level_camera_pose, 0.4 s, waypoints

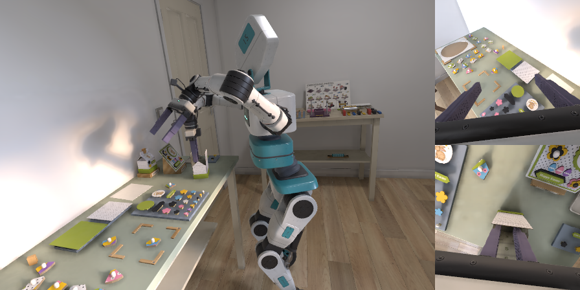R -167 426 1201, 0 100 -1, 7 1 100, 28. L -255 211 922, -67 65 -37, -54 -8 84, 128. Base. Camera 1377, -4 29 96, 99 12 0
R458606550500600499507501600028 L436553480433565463446492584128 B500500500

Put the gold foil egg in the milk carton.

R457589558500600500509500600028 L436553481
